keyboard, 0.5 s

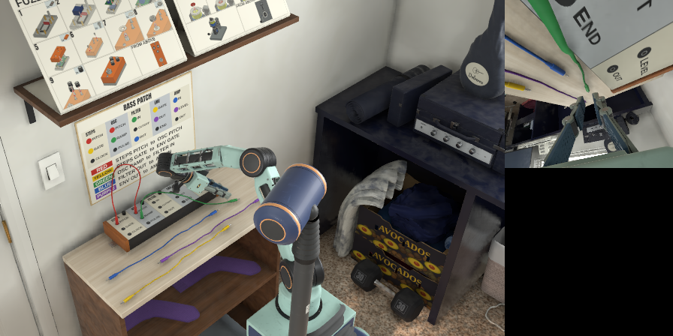R -84 1472 1716, 67 68 30, -40 -1 91, 20. Base. Camera 1532, 1 62 78, 100 -1 0

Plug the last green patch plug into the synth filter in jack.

> d1 f1
